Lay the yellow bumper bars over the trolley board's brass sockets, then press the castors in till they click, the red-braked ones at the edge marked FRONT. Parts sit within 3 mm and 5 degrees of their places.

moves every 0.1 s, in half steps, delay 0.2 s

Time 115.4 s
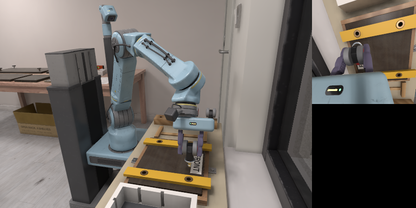C519 R515577360488588454403501526038e474508447

hold
hold
hold
R494506478502500501500
R486512461502498504500
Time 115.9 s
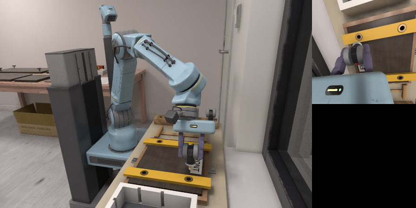C519 R515577360488588454404501526038e474509446

R489518467
R497516490
R500522500
R500528500
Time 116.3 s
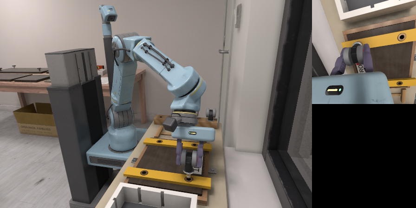C519 R513580354487588455403499525038e475511441

R500534500502500501500
R499536502504500501500
R500538503506500502500
R499548502508500503500
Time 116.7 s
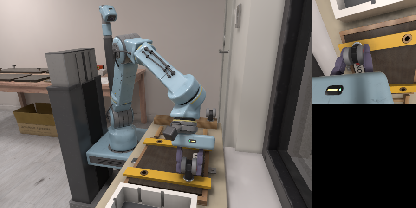C519 R513585354487588455403499526038e476512440

R499550502
hold
hold
R500540500
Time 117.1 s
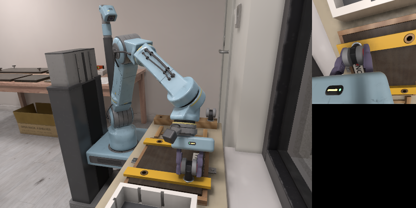C519 R513586354487589456403499526038e476512439

R500538500
R500522500502498504500
R500506500499498502500
R500500500
R501496498
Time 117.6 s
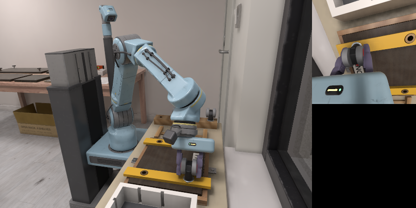C519 R513586354487589456403499526038e476513440

hold
R500494500
hold
hold
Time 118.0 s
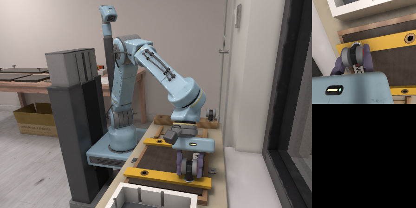C519 R513586354487589456403499526038e476513440

hold
R500498500500500500515
hold
R500498500
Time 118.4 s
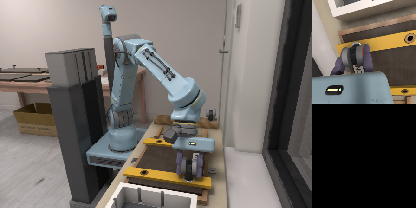C519 R513586354487589456403499526044e476512440

hold
R499500502
R498490506
R498478513
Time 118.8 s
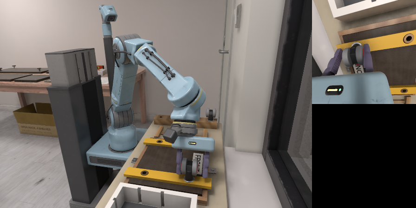C519 R513585354487589456403499526053e476512440

R501460523
R505448533
R514450552
R525464572
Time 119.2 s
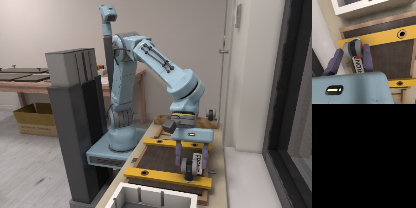C519 R513577359487589456403499526053e474509445

R533480585499500502500
R536490590497500500500
R541496594
R542498596
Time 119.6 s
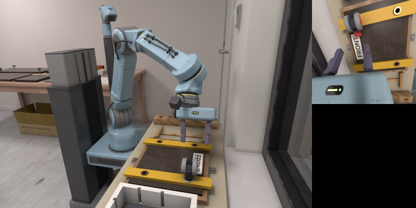C519 R521572379487588454403499526053e473504457

R540502592
R539502597
R540500595
R540498592
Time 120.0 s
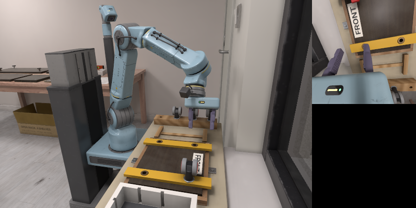C519 R529572397487588454403499525053e473501467

R542500596500500500500
R542500596
R538500594
R538500594500502500500
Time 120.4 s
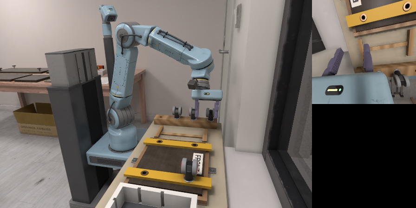C519 R538572419487588454403499526053e474500473

R540502592
R537504583499500502500e516504504
R528506567
R518508543500500500500
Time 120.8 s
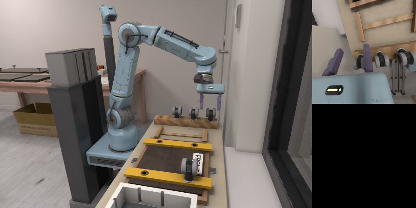C519 R546572437487587453403499526053e477500476

R509506521
hold
R500500500
hold
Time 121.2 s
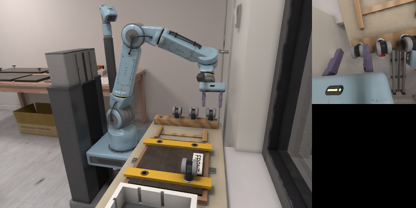C519 R548573442487587453403499526053e479501476

R500504500
R502518504
R504534505
R505546506
R505550503
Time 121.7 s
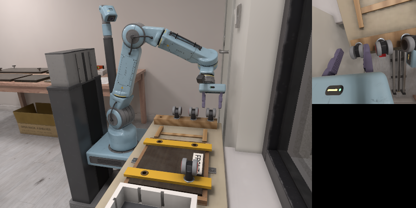C519 R549578443487587453403499526053e480501476

R506538502
R504522498
R503510500
hold
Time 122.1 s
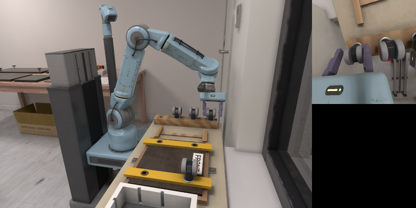C519 R550585443487587453403499526053e484503474

hold
hold
R500500500498500499460
R500500500498500499460
R500500500500500500460
